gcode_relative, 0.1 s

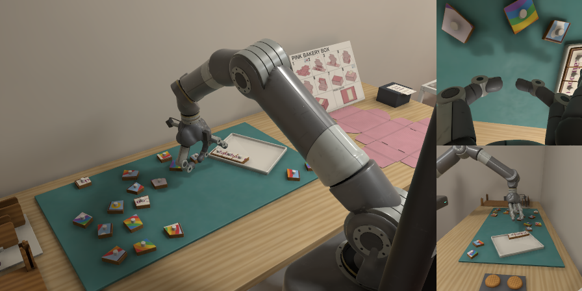R 725 -2 80, 4 -10 -99, 30 -95 11, 21, tips 0 -23 158, 30 124 157, 0 21 160, -30 125 157. Base. Camera -216 596 806, 70 -51 -51, -59 -81 0

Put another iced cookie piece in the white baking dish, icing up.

G91 G1 X-1.0 Y21.8 Z0.3 A0.1 B-0.1 C-7.9 S21.4
